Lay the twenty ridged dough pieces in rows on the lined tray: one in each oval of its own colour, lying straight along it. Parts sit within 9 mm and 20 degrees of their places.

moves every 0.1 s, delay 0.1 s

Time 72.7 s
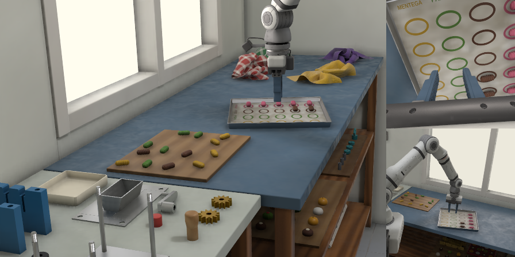C516 R555604672500600500523499597041e590476622

R461500456499507501500
R461500457499507501500
R461499457500508500500
R461500456500508500500
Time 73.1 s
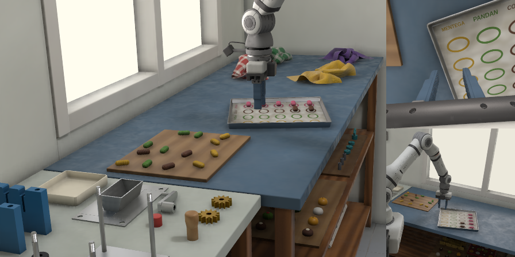C516 R541605657500600500531500595041e581475613

R461500456500507500500
R461500457499507500500
R461499457499507500500
R461500457500507501500
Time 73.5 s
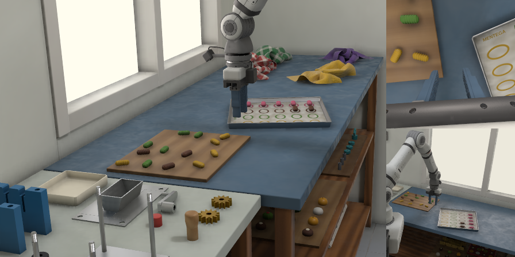C516 R524604637501600500542499591041e573475602

R461500457500507501500
R461500457500507500500
R461501457499507500500
R461503457500507500500
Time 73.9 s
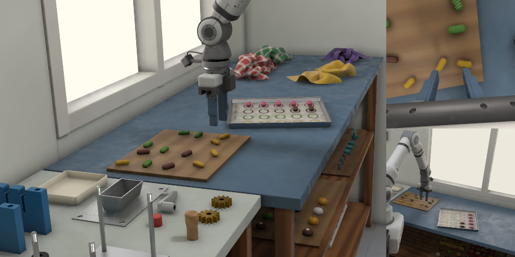C516 R509604619500600500551499586041e565477592

R464505459500508501500
R467507462500507501500
R474508472499506501500
R483508481499505500500
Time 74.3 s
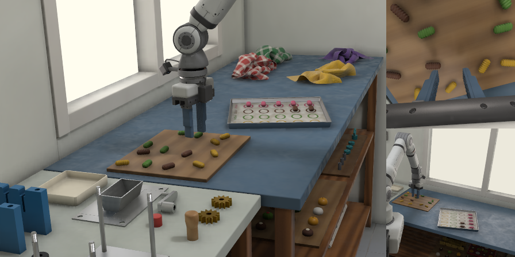C516 R495606602500600501560499580041e557482583

R492505491
hold
hold
hold
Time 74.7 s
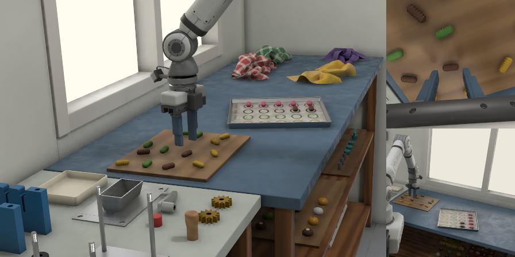C516 R490609596500600500563500577041e554486580

hold
R500507500
R500515500
R500519500
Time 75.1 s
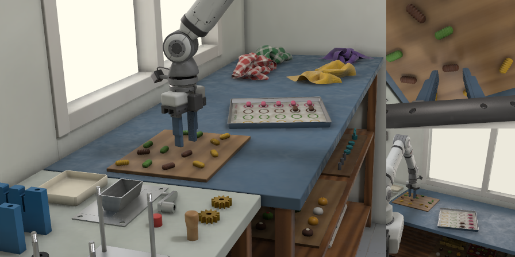C516 R490609596500600500563500577041e554486580

R500515500
R500510500
R500506500
R500503500
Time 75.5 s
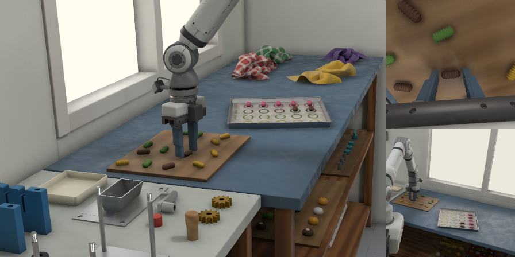C516 R490616596500600500563500577041e552490581

hold
R501500500500500500497
R500500500500500500496
hold
R500499500500500500497
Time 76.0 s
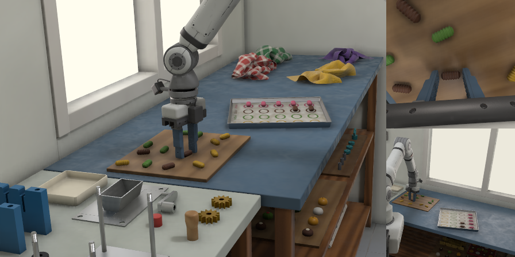C516 R490616596500600500563500577040e551490581

hold
R501500500500500500497
hold
hold
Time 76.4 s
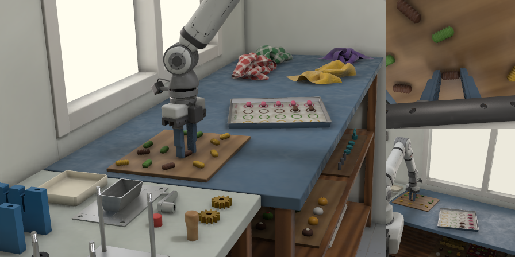C516 R490616596500600500563500577033e551490581

R500500500
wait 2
R500490500
R501479502
R508474511500498500500
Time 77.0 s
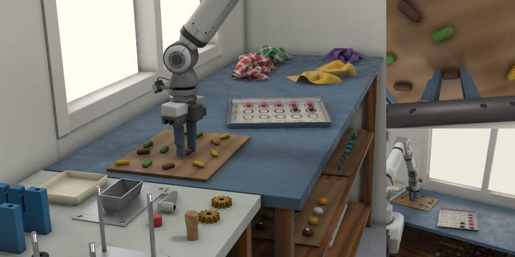C516 R490614596500600500563500577031e552490581

R517478521500496500500
R526483534500494500500
R532487542500492500500
R537493548500492500500
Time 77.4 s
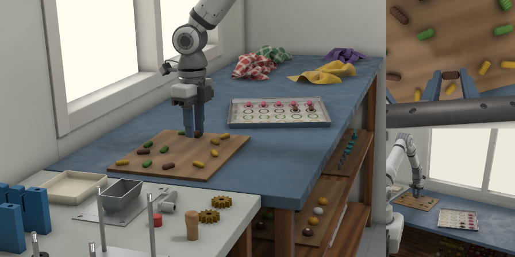C516 R495606604500600500559500580031e558482584

R538497549500492500500
R537499549501492500500
R537500548501492500500
R537500548500492500500
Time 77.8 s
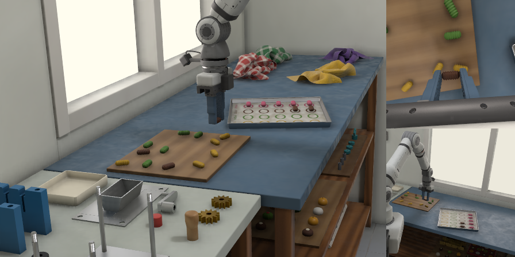C516 R512605626500600500549500587031e566478595

R537500549500492500500
R538500549500492499500
R538500548501492499500
R537499548501492500500
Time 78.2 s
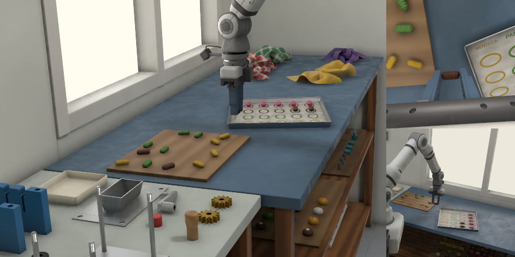C516 R526605647500600499538501592031e574477607

R537499548500492500500
R537500549500492500500
R537501549500492500500
R537503548501492500500
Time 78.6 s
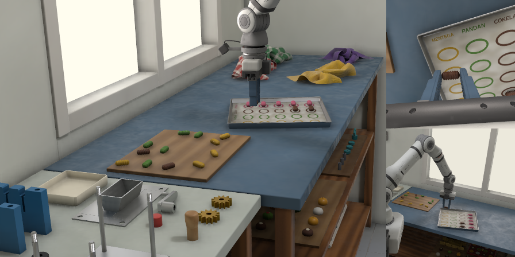C516 R540605667500600500528501596031e582478617

R537505548501492500500
R535510546501492499500
R532515542500492499500
R525517532500493500500
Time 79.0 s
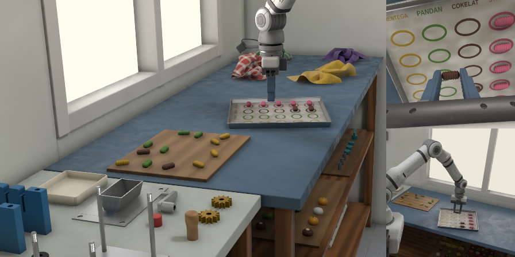C516 R554607686500600500516500599031e589483628

R517515521500495500500
R508509510
hold
hold
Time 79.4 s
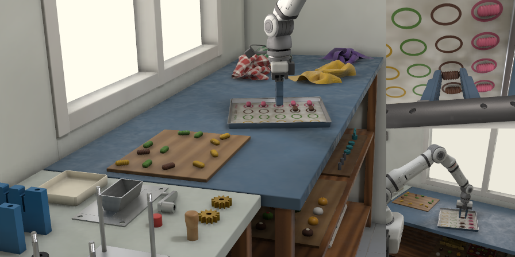C516 R560613694500600499510501599031e592490635

R500500500
R500500500
R500502500
R500507500
